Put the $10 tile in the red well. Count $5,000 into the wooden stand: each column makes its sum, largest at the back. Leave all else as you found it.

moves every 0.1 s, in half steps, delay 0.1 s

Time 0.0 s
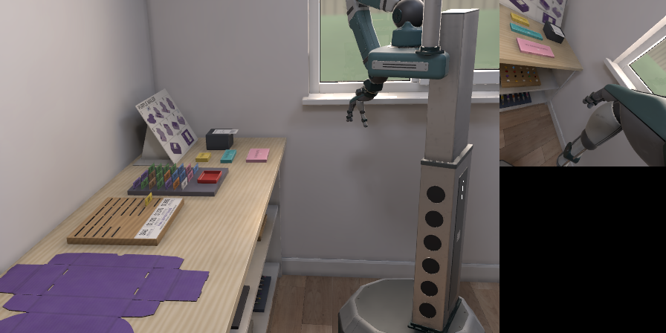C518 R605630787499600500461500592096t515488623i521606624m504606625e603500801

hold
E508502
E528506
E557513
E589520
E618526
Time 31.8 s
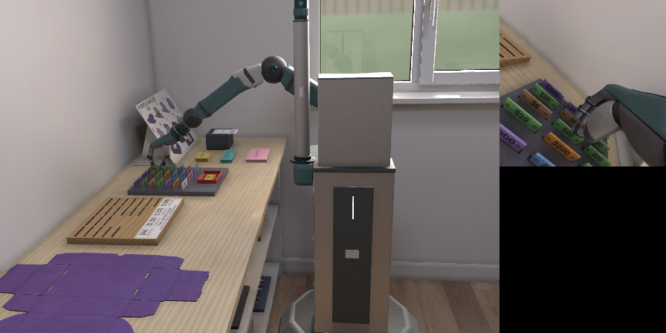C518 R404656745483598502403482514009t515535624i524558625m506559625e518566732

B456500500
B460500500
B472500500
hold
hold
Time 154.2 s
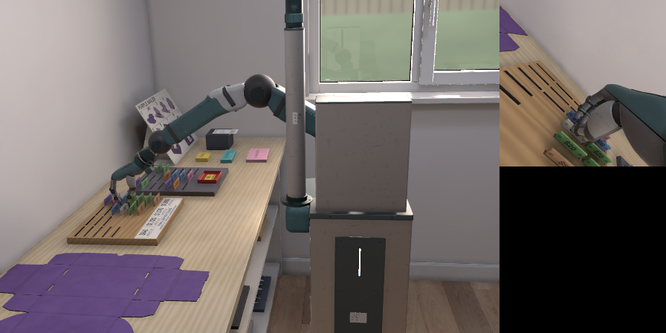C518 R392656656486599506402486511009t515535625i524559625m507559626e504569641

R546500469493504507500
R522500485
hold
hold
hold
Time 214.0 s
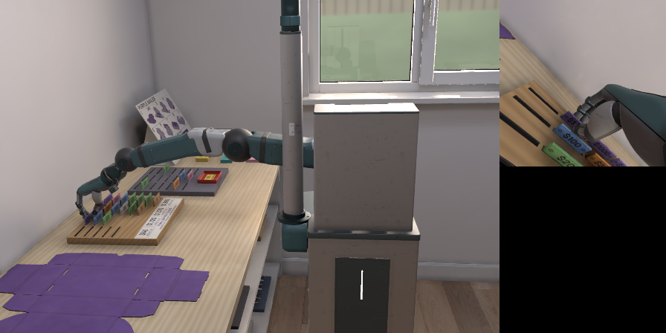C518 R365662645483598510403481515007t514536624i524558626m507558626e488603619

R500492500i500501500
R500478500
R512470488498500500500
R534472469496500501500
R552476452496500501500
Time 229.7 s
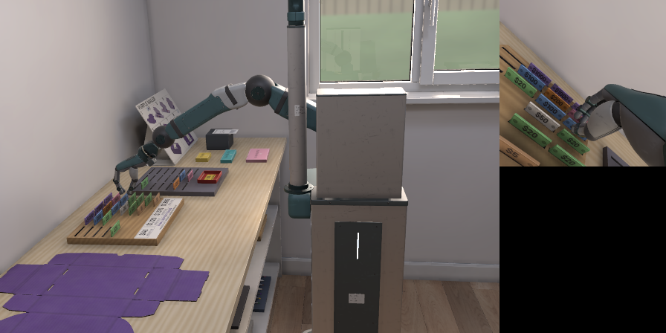C518 R388656682483599503403483515009t515535625i524559626m506558626e505573664

B562500500
B558500499
B552500499
B545500500
B538500500
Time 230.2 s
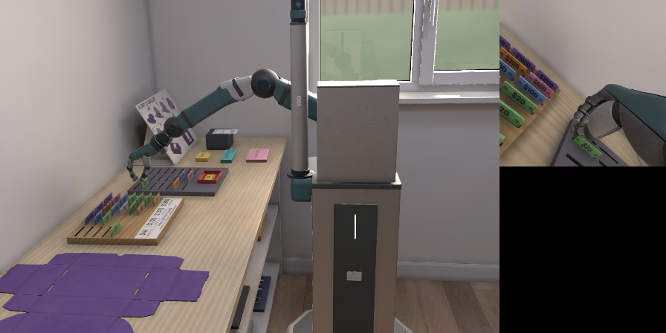C518 R392656713483599503403483515009t515535625i524559626m506558626e509573697

B530500500
B522500500
B514500500
hold
hold
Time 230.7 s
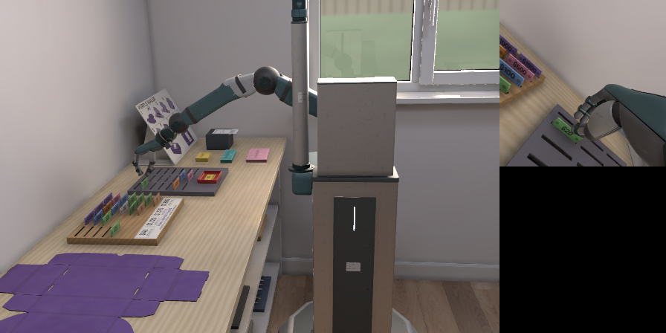C518 R394656726483599502403483515009t515535625i524559626m506558626e511573712

hold
hold
R500502502
R500518500
R500534500
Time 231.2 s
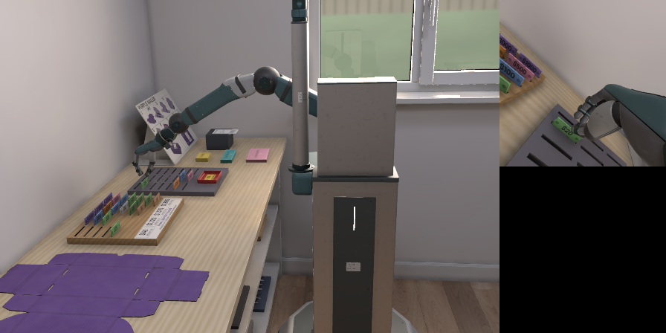C518 R394656726483599503403483515009t515535625i524559626m506558626e511573712

R500534500
R500526500
R502514500
hold
hold
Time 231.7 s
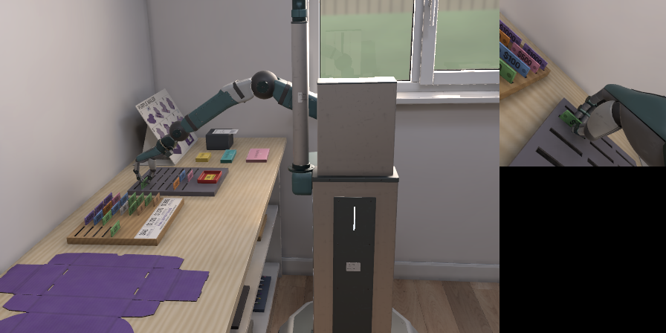C518 R394663726483599503403483515009t515535625i524559626m506558626e509576712

Rt500507500i500495500m500494500
hold
Rt500507499i500494499m500494499
Ri500499500m500498499
Rt501508497i499498499m500497498
Rt501509497i499497499m500496498
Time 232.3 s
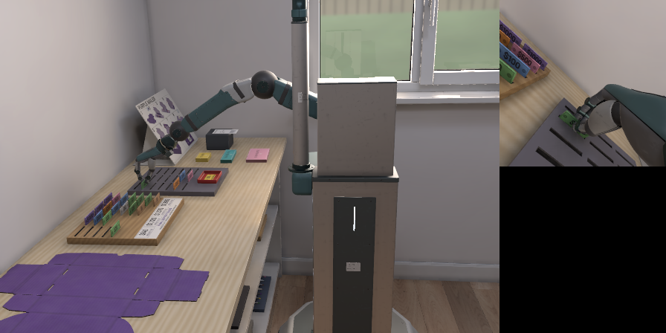C518 R394663726483599503403483515000t515539625i524555626m506554626e509576712

R500498500
R500486500i499496499m499495498
R500470502
R506446511503498495500
R514432526505498491500
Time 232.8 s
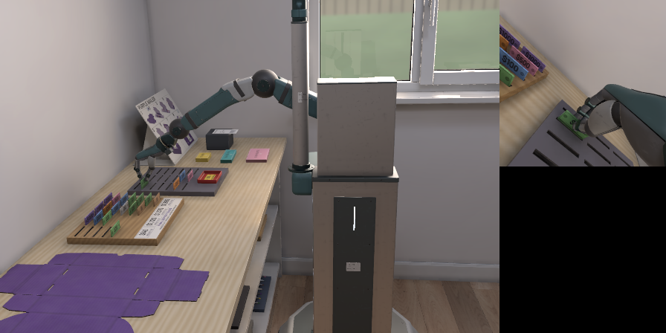C518 R394660726483599503403483515000t515540625i524555626m506554626e510575712

R529452551509498489500
R538484568511498488500
R527500549507498491500
hold
hold
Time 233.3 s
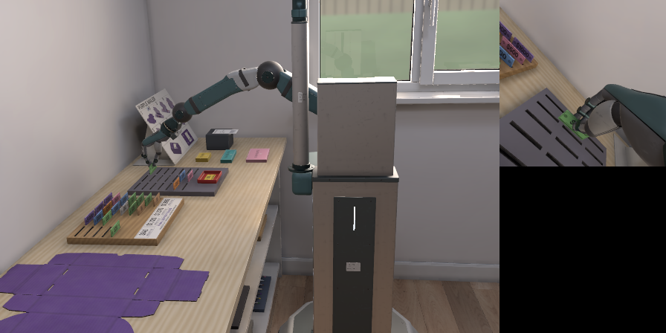C518 R401651738491599509401490512000t515540625i523555626m506554626e515569716

R500498502
hold
hold
R500500502
hold
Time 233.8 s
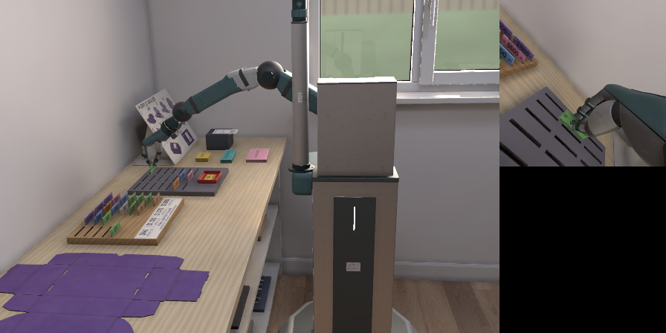C518 R401650738492599509401491512000t515540625i523555626m506554626e515569716

hold
hold
B498500500
B492500500
B483500500
B473500500
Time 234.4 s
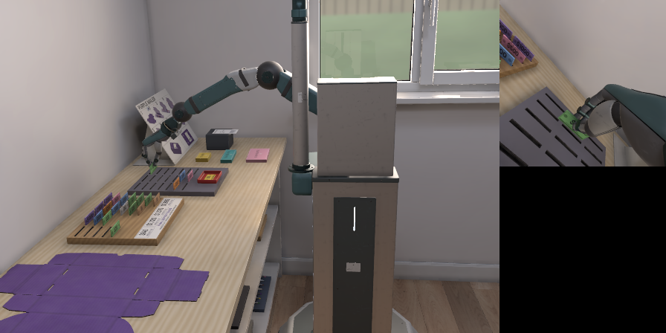C518 R401651738492599509401491512000t515540625i523555626m506554626e514569715

B464500500
B457500500
B450500500
B444500500
B440500500
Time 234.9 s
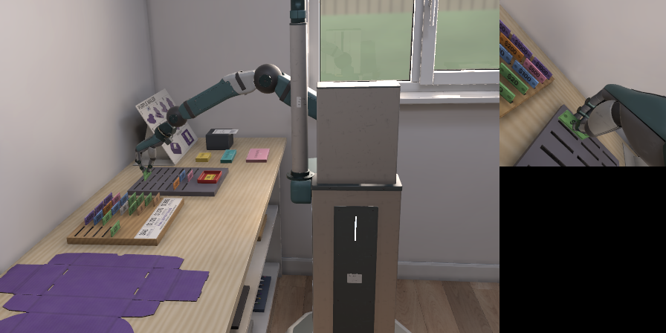C518 R398651717492599509401491512000t515540625i523555626m506554626e511569694

B436500500
B433500500
Rt500508497m500496498 B431500500
B431500500
B433500500
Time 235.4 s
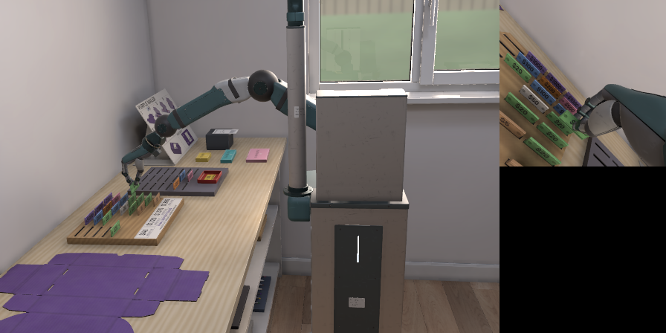C518 R393651682492599509401491512000t515540625i523555626m506554626e507569659

B435500500
B439500500
B443500500
B449500500
B457500500
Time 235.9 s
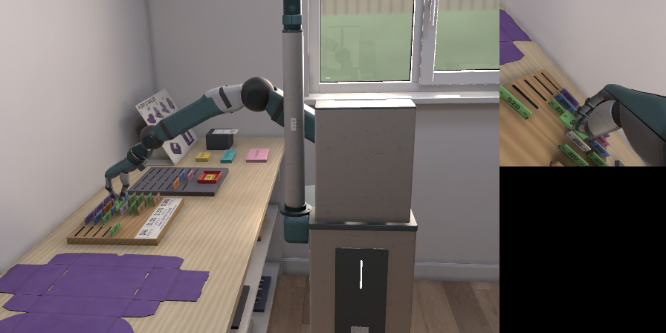C518 R388650647492599510401491512000t515540625i523554626m506554626e502569625

B465500500
B473500499
B481500500
B490500500
hold
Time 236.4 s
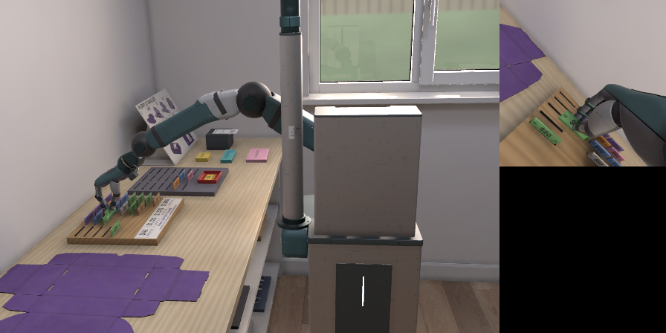C518 R386650629492599510401491512000t515540625i523554626m506554626e500569607

hold
hold
hold
R500504484500498502500
R500508468500496502500
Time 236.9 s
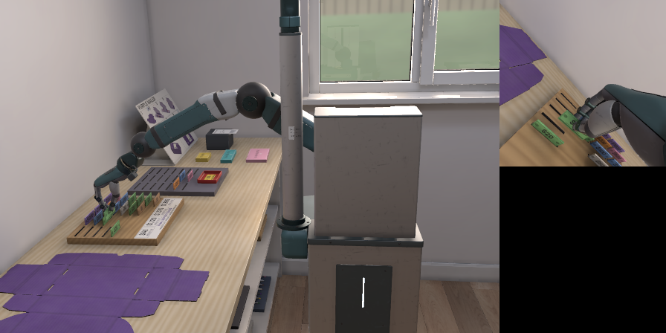C518 R386650629492599509401491512000t515540625i523554626m506554626e500569606

R500516468501494504500
R499526476503494504500
R496528488
R493526495
R490520499
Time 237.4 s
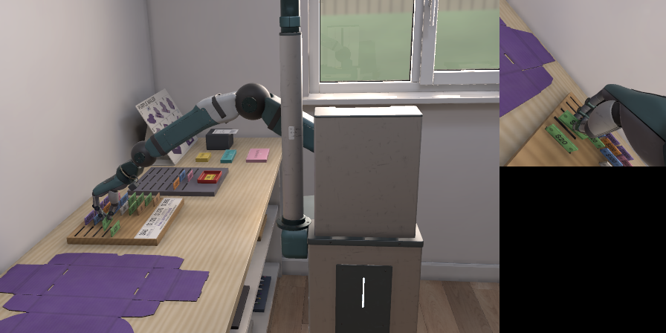C518 R385656622489599510401488508000t515540625i523554626m506554626e499569604

R490516499
R494512497
R499512496
R502510498
R502512498
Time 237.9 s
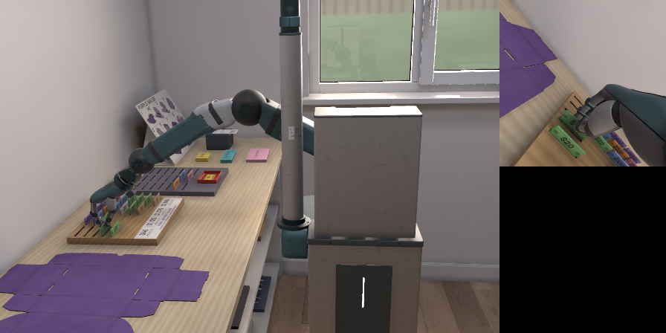C518 R383660622489599510401488508000t515540625i523554626m506554626e496573604

hold
hold
hold
Rt501504499i500498499m500498499
Rt501500500i500499500m500499500
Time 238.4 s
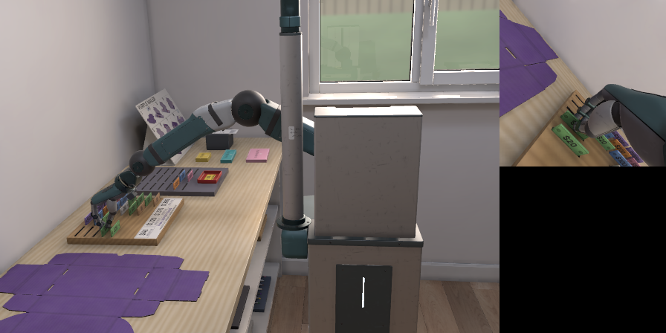C518 R383662622489599510401488508000t514540624i523554626m506554626e496574604

Rt500498500i500502500m500502500
Rt500496500i500504500m500504500
Rt500496500i500505500m500505500
hold
Rt501498500i500501500m500502500
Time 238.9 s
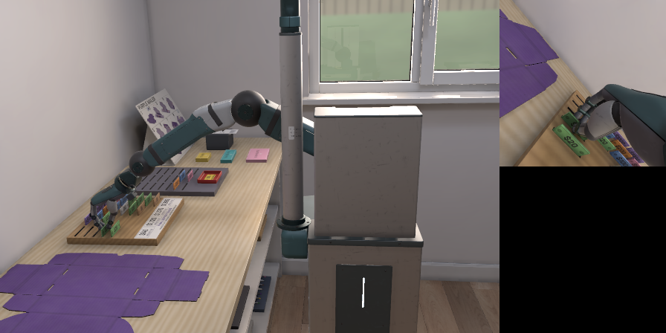C518 R383662622489599510401488507008t514536625i524559626m506558626e496574604

hold
R500492502
R500480502
R517472494498502500500
R546470482496504503500
R567478471495504507500
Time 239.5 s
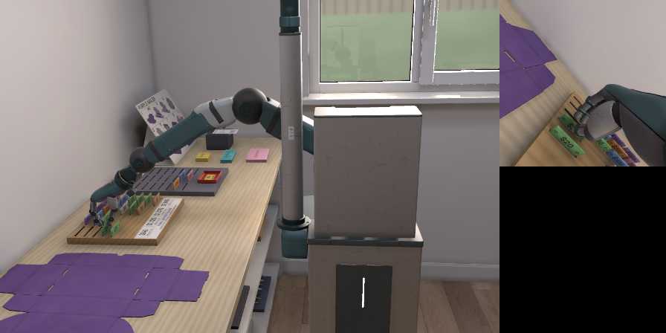C518 R385658621489599509401488508010t515534625i524559626m506559626e498571604

R578490467493506507500
R584498464493506505500
R586500464492504503500
R567500471494504503500
R530500486
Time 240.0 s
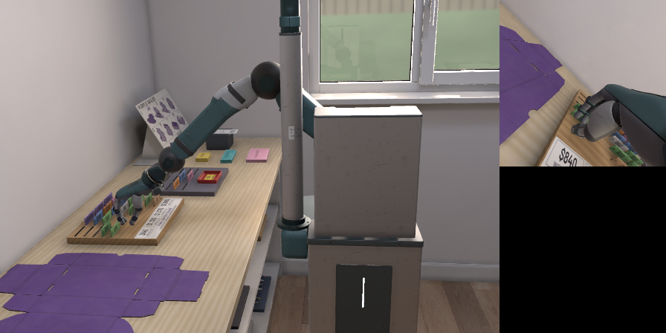C518 R406655612483598504402483514010t515534625i524559626m506559626e511553600

R506502497
R500502500500500498500
hold
hold
hold
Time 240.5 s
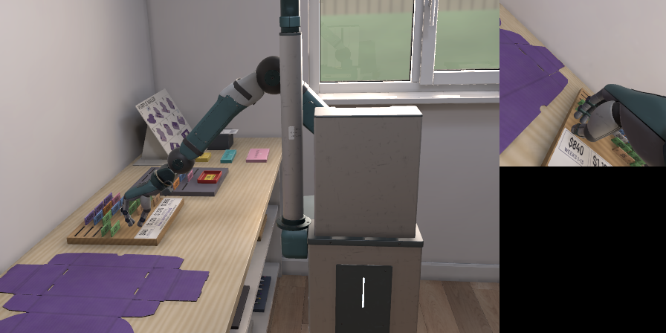C518 R410656611483598503403482515010t515534625i524559626m506559626e514551599

R500500498
hold
hold
hold
R500500500 B502500500
B507500500
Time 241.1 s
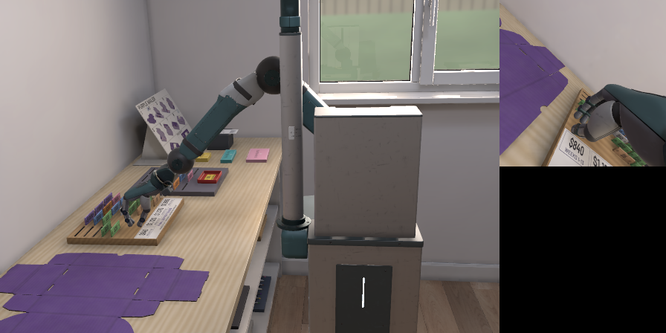C518 R410656610483598503403483515010t515534625i524559626m506559626e513551599

B515500500
B523500500
B531500500
B538500500
B545500500
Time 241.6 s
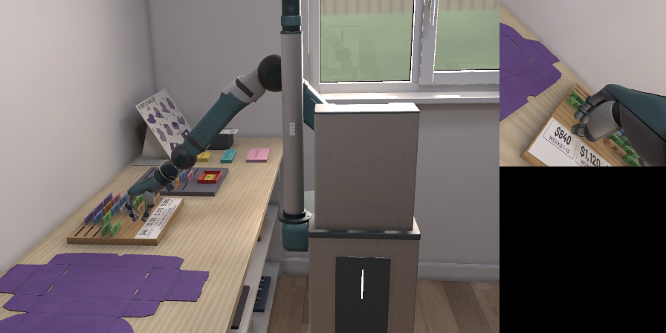C518 R411656622483598503403483514010t515534625i524559626m506559626e515551609

B551500500
B556500500
B560500501
B564500501
B567500500
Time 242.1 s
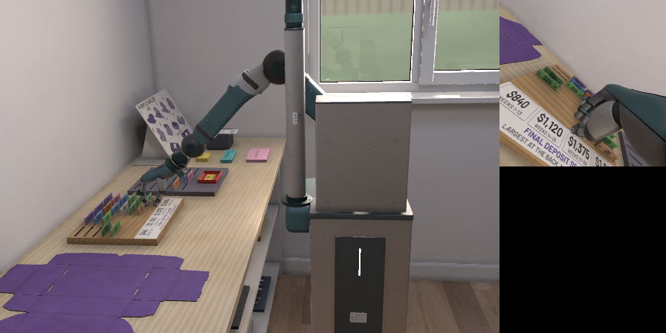C518 R415656652483598503403483514010t515534625i524559626m506559626e519551637

B569500500
B570500500
B570500500
B570500500
B568500501
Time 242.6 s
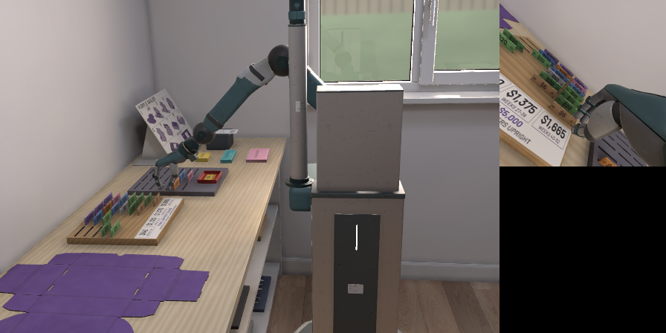C518 R420656690483598502403483514010t515534625i524559626m506559626e524551675

B565500501
B560500500
B556500500
B552500500
B546500500
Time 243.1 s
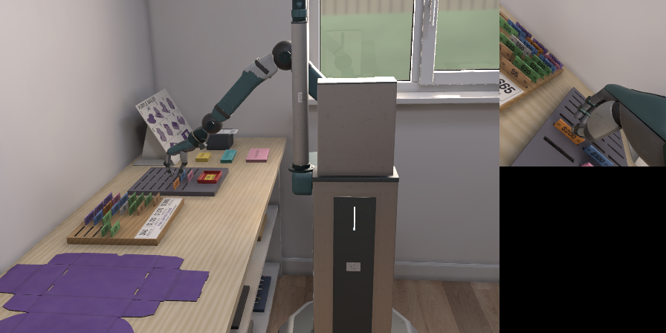C518 R425656723483598502403483514010t515534625i524559626m506559626e528551709

B540500500
B533500500
B525500500
B516500500
B508500500
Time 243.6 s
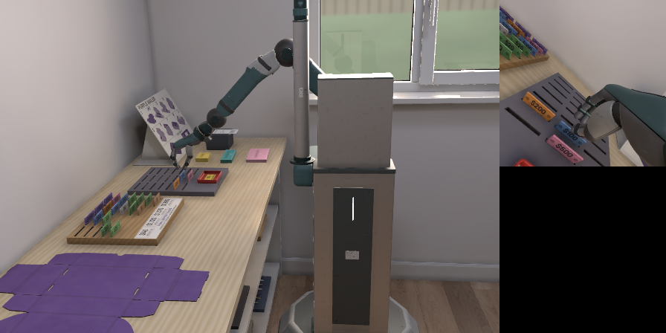C518 R427656742483598502403483514010t515534625i524559626m506559626e531551729

hold
hold
hold
hold
R503518504
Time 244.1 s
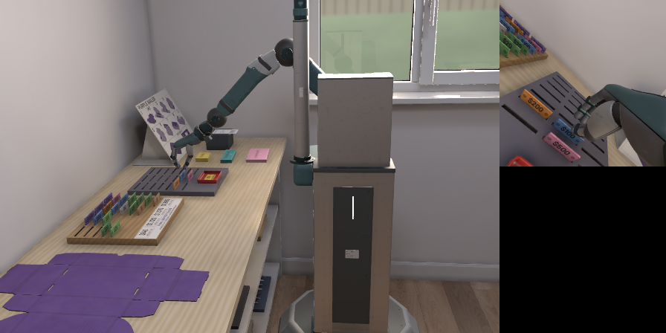C518 R427656742483598502403483514010t515534625i524559626m506559626e531551731

R505534505
R503534504
R502526502
R500514500
R500504500
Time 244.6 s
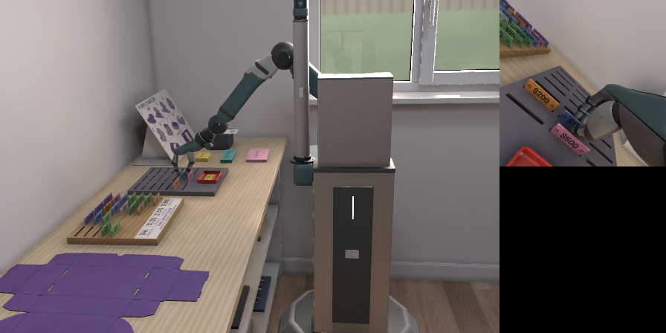C518 R428662743483598503403483514010t515534625i524559626m506559626e528554732

hold
Rt500506500i500494500m500494500
hold
Rt500506499i500493499m500494499
Rt500502499i500497499m500498499
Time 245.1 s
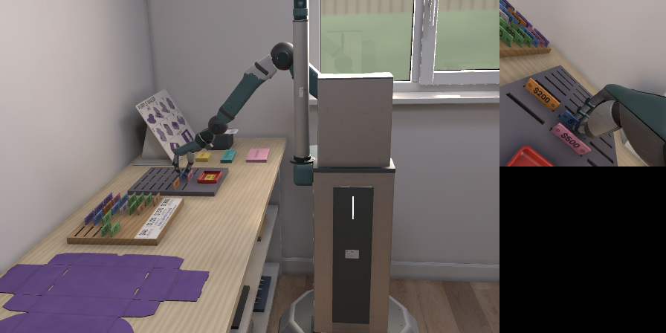C518 R428663743483598503403483514001t515538625i524555626m506555626e528555732

Rt501506498i499497499m500497499
Rt501508497m500497498
R500498500i499497499
R500486500t501507498i499496499
R498470502
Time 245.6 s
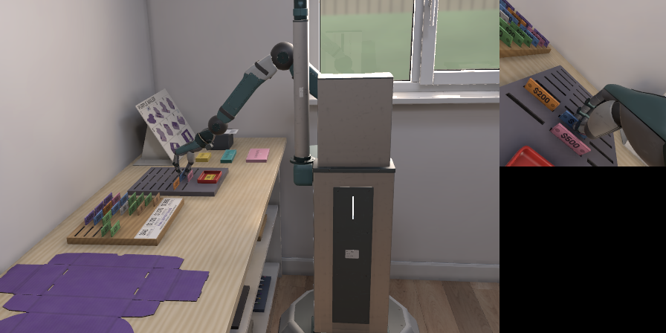C518 R428663743483598503403483514000t515540624i524554626m507554625e528555732

R489446508502500498500m499497499
R474432516501500496500
R450454531503500494500
R425484544505498493500
R414500552507498493500
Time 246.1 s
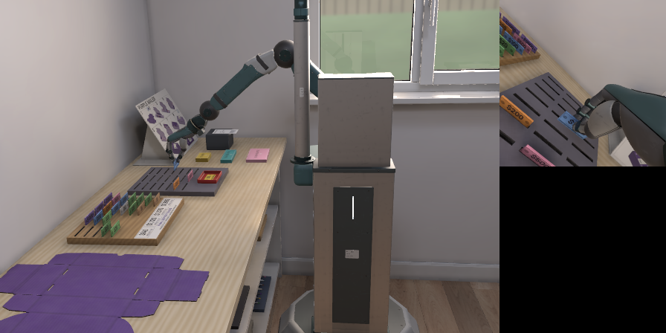C518 R420650748486599505402486514000t515539624i523553626m506554625e530553733

R414500554505498495500
R414498554505500495500
R418500549505498495500
R450502531
hold
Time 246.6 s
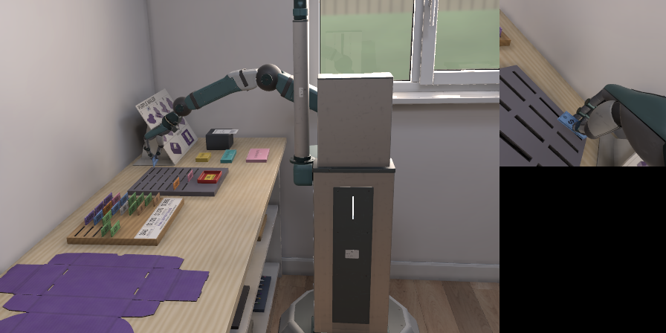C518 R397651762493599509401492512000t515539624i523553626m506554625e514574739

hold
hold
hold
R500500500
B498500500
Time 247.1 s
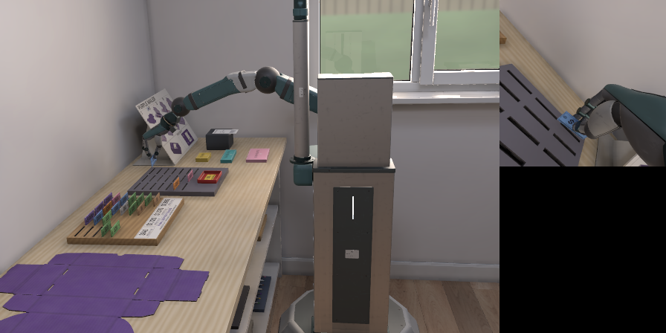C518 R397650763492599510401491512000t515539624i523553626m506554625e513576740

B493500500
B486500500
B478500500
B470500500
B463500500
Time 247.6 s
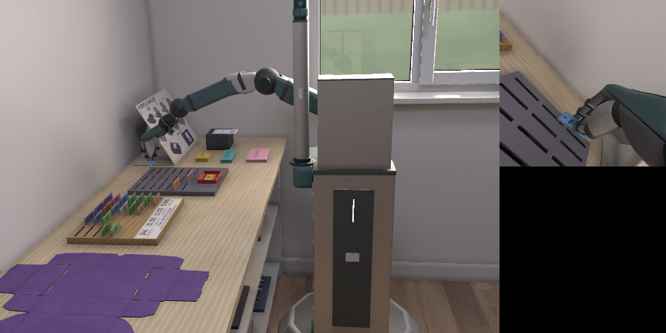C518 R396651755492599509401491512000t515539624i523553626m506554625e512577734

B457500500
B451500499
B446500499
B441500499
B437500500
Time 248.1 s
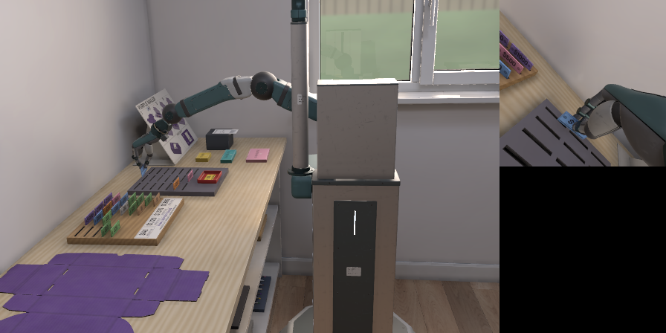C518 R392651729492599510401491512000t515539624i523553626m506554625e509577709

B434500500
B431500500
B430500499
B430500499
B430500499
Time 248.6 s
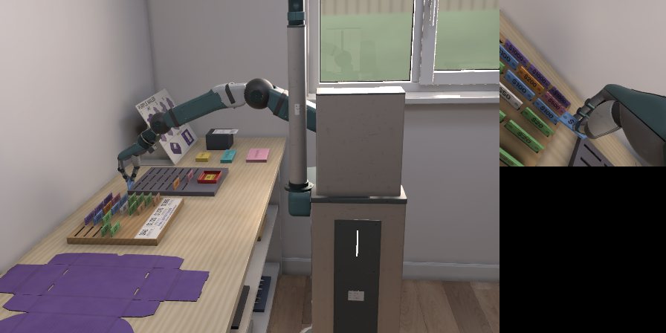C518 R387651693492599510401491512000t515539624i523553626m506554625e504577673

B430500500
B432500500
B436500500
B440500499
B444500499
